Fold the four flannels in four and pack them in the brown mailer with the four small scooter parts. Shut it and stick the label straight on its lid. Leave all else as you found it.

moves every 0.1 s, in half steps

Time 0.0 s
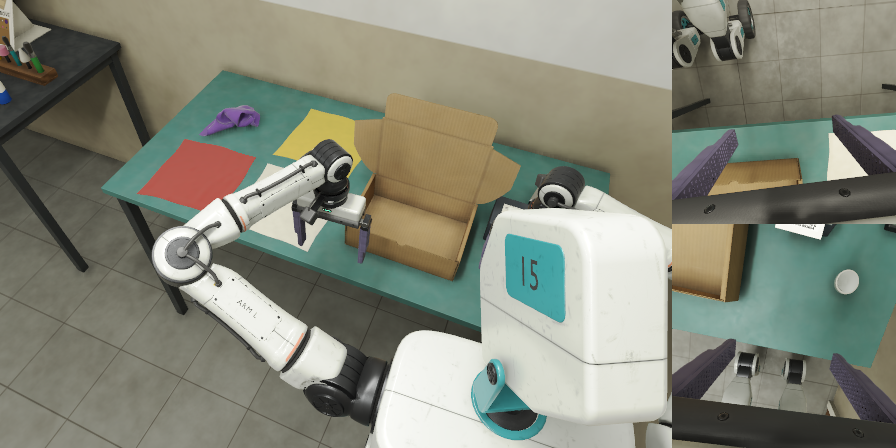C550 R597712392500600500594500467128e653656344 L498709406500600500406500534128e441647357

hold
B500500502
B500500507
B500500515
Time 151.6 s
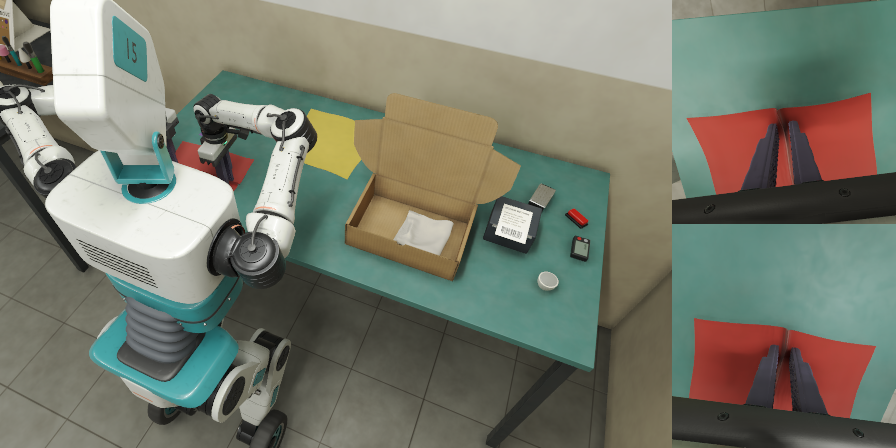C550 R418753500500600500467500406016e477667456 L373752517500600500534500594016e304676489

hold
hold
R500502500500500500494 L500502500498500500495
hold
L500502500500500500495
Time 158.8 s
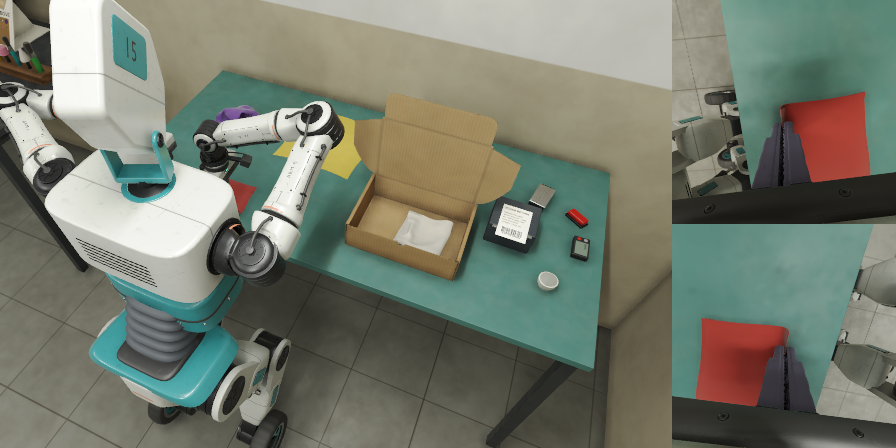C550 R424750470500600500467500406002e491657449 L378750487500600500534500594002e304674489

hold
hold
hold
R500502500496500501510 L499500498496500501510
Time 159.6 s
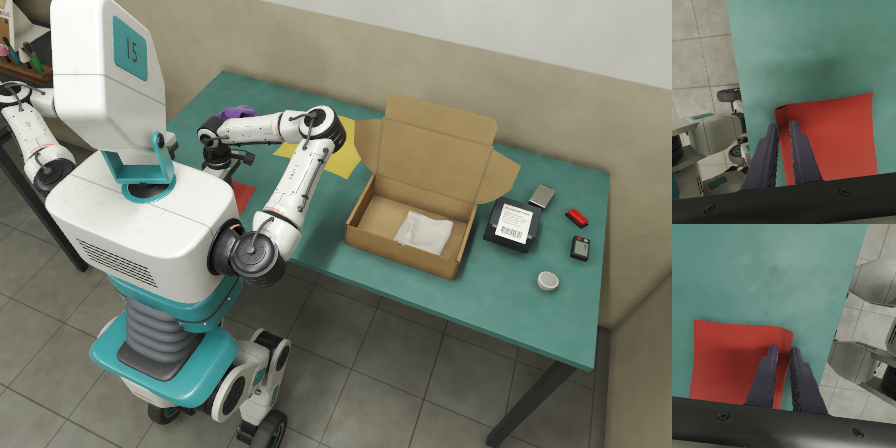C550 R423751469497600492467491406017e493661449 L378750486497600492533509594016e305674490

R495500486493500502504 L495502488495500503505
R494500482495500503500 L494500482494500501500
R493500478496500501505 L493500478494500501504
R491500477494500501500 L493500478495500503500
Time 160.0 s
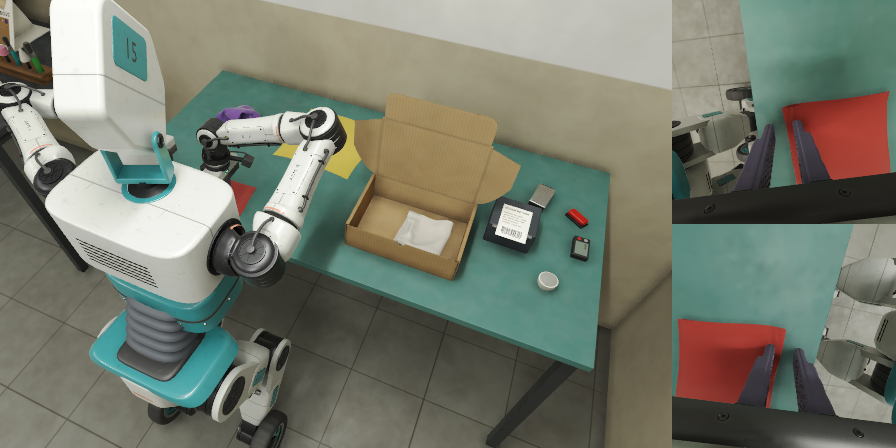C550 R422750465496599488467487407026e493662449 L377750482496599488533513593025e305675490

R493500480493500502504 L493500480495500503505
R494500484495500503500 L494500484493500502500
R495500488495500503500e498498500 L495500488
R498500493 L498500493498500501500
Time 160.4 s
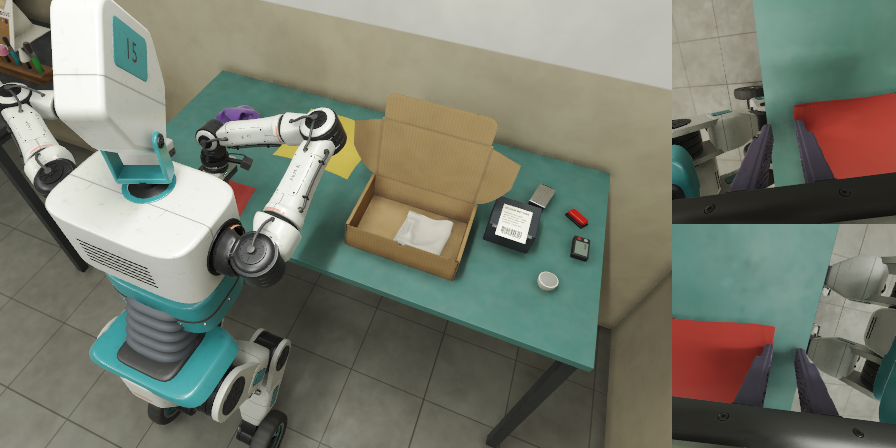C550 R421750462494598484467483407030e493662450 L375751479494599484533517593030e305675490

hold
hold
hold
R502492507504488499500 L502492507505500497503
R505482514508476500500 L505482514512500495506
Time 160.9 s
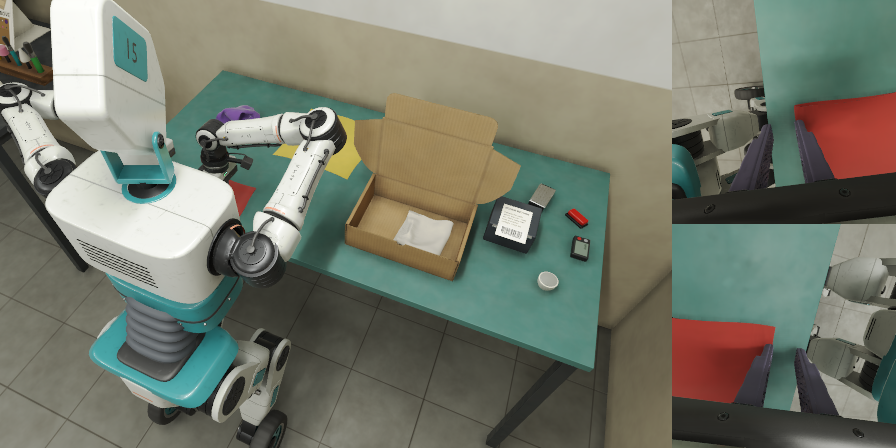C550 R421750462495599485470484406030e493661449 L376750479495599485533516593030e304675489

R508472518510472500500 L507472520515500495500
R511468523510474500503 L509464525515500495510
R510470525508474500500 L511462529514500495500
R509478525508472500500 L511466531514500495500
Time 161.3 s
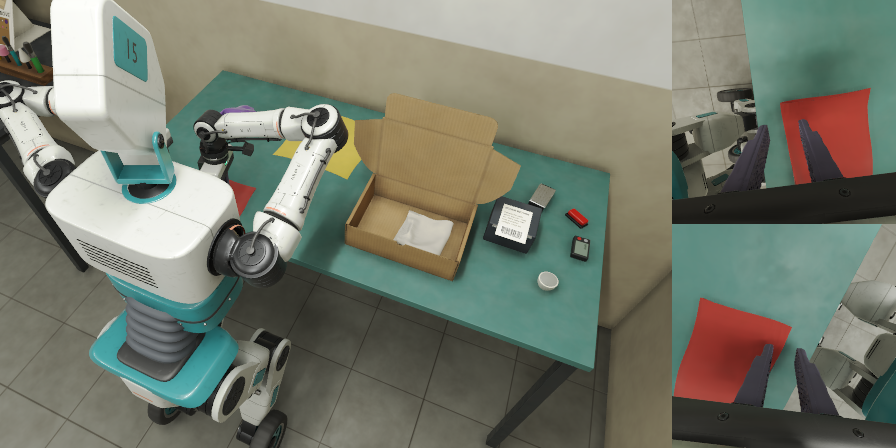C550 R423743467497600491490491401030e494659448 L377743484499600496533504594040e303672488

R507488520506472499500 L511470533e502484500
R506496516504474499500 L512474536e509480504
R507500514502474500500 L514478538500500500500e515484508
R507502512502472500500 L515478543e516490510
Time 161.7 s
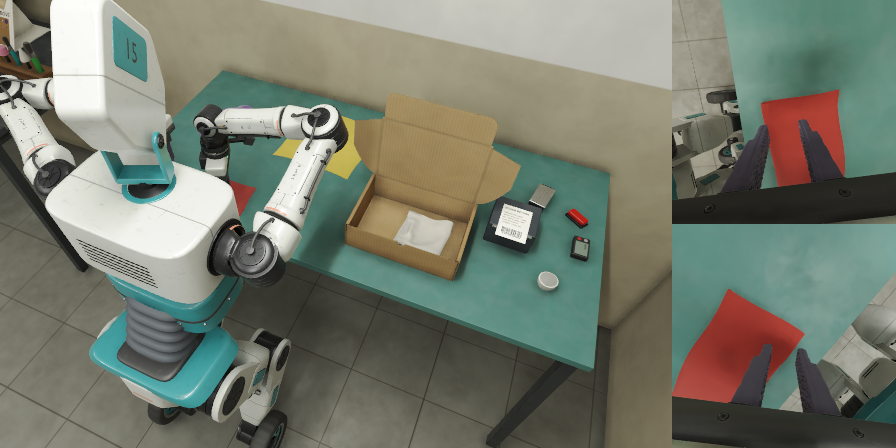C550 R425742471498600494511494401033e494659448 L380737492500600500534500594040e305669489

R507500512502472500500 L516476547
R505500514502474500500 L515476551
R505502514502474500500 L516478555
R505502512500472500500 L517478558
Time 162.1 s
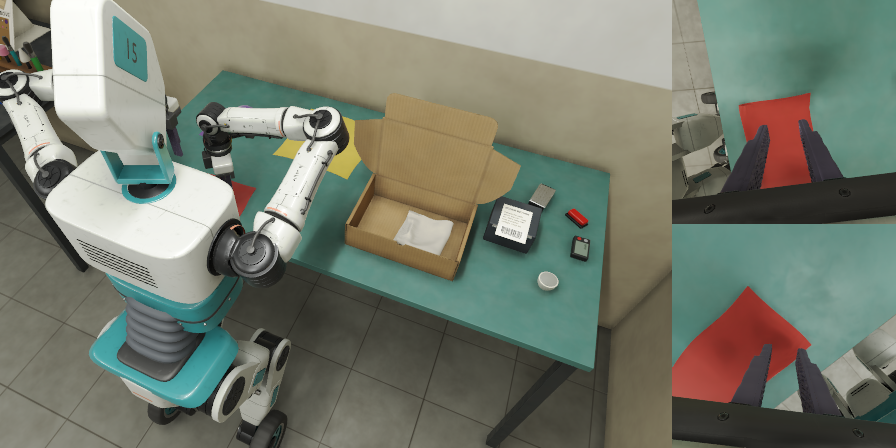C550 R426742474499600495532496405033e495661448 L383731503500600500533500594040e309667492

R505500512500472500500 L517478558
R505500512502472500500 L517480558
R506502510502474500500 L515482557
R506502510502474500500 L516482555
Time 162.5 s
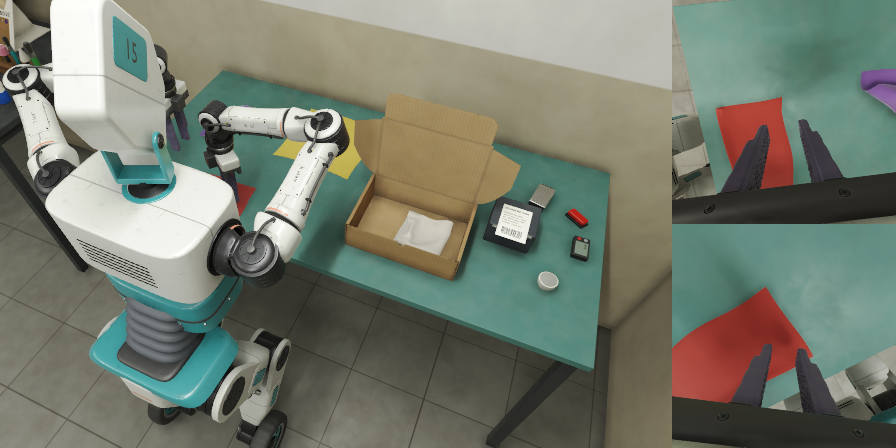C550 R427742476500600496551496414033e495662449 L387727516500600499533501594040e315666495

R506502510502472500500 L516482553e526484510
R506500510502472500500 L515484549
R506502510502474500500 L514486544
R506502510502474500500 L511488542
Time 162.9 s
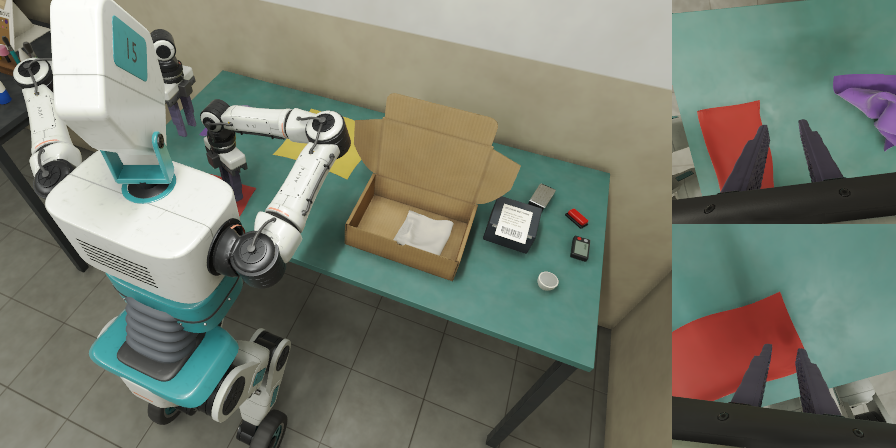C550 R428743478500600497568498426033e496664449 L390723527500600499533501594040e322663498

R504502507502472500500 L508490535
R504502507502472500500 L508492529
R504504507502474500500 L506494520
R504504507502474500500 L504496511
